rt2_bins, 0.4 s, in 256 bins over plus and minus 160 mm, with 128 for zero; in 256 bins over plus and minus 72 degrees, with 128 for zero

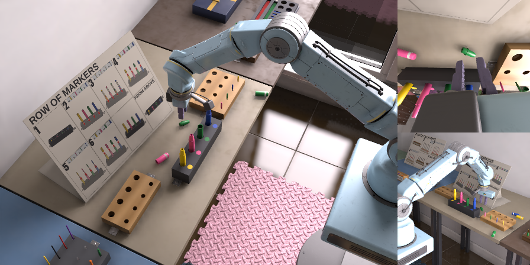R 696 23 59, -1 5 -100, 20 -98 -5, 22. Base. Camera 219 863 1207, 27 -55 -79, -89 -45 0

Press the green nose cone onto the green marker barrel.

0 118 123 131 126 121 193 177 128 128 128
